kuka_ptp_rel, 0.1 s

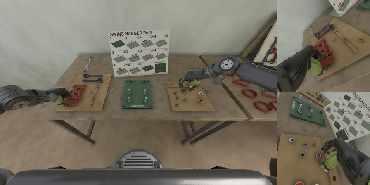R joints 96 69 -101 97 111 -52 -34, 491 -295 41, 1 -1 -100, 58 81 0, 40, tips 15 19 125, 24 74 126, 6 74 125, -10 41 66, -21 39 59. L joints 67 98 -77 127 62 -48 41, 391 396 29, 4 0 -100, -100 0 -4, 11, tips 15 -30 124, 15 -68 126, 6 -44 63, -10 -41 57, -21 -40 52. Torso joints 328. Base. Head 0 50. Camera 98 0 462, 64 0 -77, 0 -100 0

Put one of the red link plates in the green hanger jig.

R: GRIP(40.4)
L: PTP_REL {A1 0.33, A2 -0.39, A3 0.79, A4 0.34, A5 1.05, A6 -0.81, A7 -1.31}
L: GRIP(0.0)
L: SET_ring({ring_x -0.7, ring_y -1.1, ring_z -1.0})
L: SET_little({little_x -0.4, little_y -0.9, little_z -0.8})
